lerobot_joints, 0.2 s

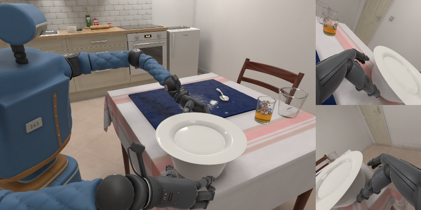R joints 87 31 -60 62 -81 40 -140, 802 -117 73, 0 89 -46, 99 -6 -11, 96, tips 17 -9 123, 29 103 125, 6 103 125, -18 103 121. L joints 111 44 -106 84 84 -12 88, 774 145 74, 18 -87 -45, -96 -26 11, 96, tips 17 10 123, 29 -103 125, 6 -103 124, -18 -104 121. Torso joints 135. Camera 874 -521 481, -32 84 -44, 94 34 -2
{"right_j1.pos": 87.2, "right_j2.pos": 30.6, "right_j3.pos": -60.1, "right_j4.pos": 62.1, "right_j5.pos": -80.9, "right_j6.pos": 40.0, "right_j7.pos": -139.8, "right_grip.pos": 100, "right_thumb_x.pos": 16.9, "right_thumb_y.pos": -9.1, "right_thumb_z.pos": 123.1, "right_index_x.pos": 28.7, "right_index_y.pos": 102.7, "right_index_z.pos": 124.6, "right_middle_x.pos": 5.6, "right_middle_y.pos": 103.4, "right_middle_z.pos": 124.6, "right_ring_x.pos": -17.6, "right_ring_y.pos": 102.8, "right_ring_z.pos": 121.1, "left_j1.pos": 110.9, "left_j2.pos": 43.8, "left_j3.pos": -105.7, "left_j4.pos": 83.6, "left_j5.pos": 84.5, "left_j6.pos": -12.1, "left_j7.pos": 88.3, "left_grip.pos": 100, "left_thumb_x.pos": 16.7, "left_thumb_y.pos": 9.7, "left_thumb_z.pos": 122.6, "left_index_x.pos": 28.7, "left_index_y.pos": -102.8, "left_index_z.pos": 124.6, "left_middle_x.pos": 5.6, "left_middle_y.pos": -103.0, "left_middle_z.pos": 124.4, "left_ring_x.pos": -17.7, "left_ring_y.pos": -103.6, "left_ring_z.pos": 121.3, "t1.pos": 134.6}

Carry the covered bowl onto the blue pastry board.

{"right_j1.pos": 87.8, "right_j2.pos": 28.5, "right_j3.pos": -61.7, "right_j4.pos": 62.3, "right_j5.pos": -83.3, "right_j6.pos": 38.2, "right_j7.pos": -136.6, "right_grip.pos": 100, "right_thumb_x.pos": 17.0, "right_thumb_y.pos": -9.4, "right_thumb_z.pos": 123.2, "right_index_x.pos": 28.9, "right_index_y.pos": 102.7, "right_index_z.pos": 124.7, "right_middle_x.pos": 5.6, "right_middle_y.pos": 103.4, "right_middle_z.pos": 124.6, "right_ring_x.pos": -18.0, "right_ring_y.pos": 102.8, "right_ring_z.pos": 121.1, "left_j1.pos": 109.6, "left_j2.pos": 40.7, "left_j3.pos": -104.1, "left_j4.pos": 82.3, "left_j5.pos": 75.4, "left_j6.pos": -13.1, "left_j7.pos": 97.4, "left_grip.pos": 100, "left_thumb_x.pos": 16.9, "left_thumb_y.pos": 8.8, "left_thumb_z.pos": 122.6, "left_index_x.pos": 28.5, "left_index_y.pos": -102.8, "left_index_z.pos": 124.7, "left_middle_x.pos": 5.6, "left_middle_y.pos": -103.2, "left_middle_z.pos": 124.4, "left_ring_x.pos": -17.9, "left_ring_y.pos": -103.5, "left_ring_z.pos": 121.3, "t1.pos": 134.6}
